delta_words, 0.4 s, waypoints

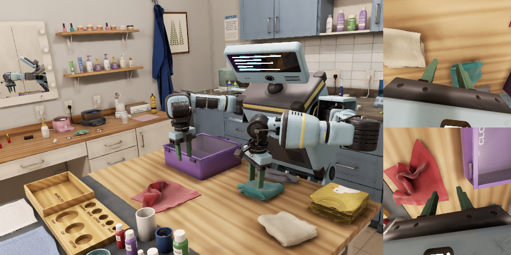R -66 476 1231, 1 100 1, 76 -1 64, 45. L 195 491 979, -4 100 9, -34 -9 93, 45. Base. Camera 619, -2 27 96, 100 7 0

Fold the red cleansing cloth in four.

R left 1 L left 1 B500442501
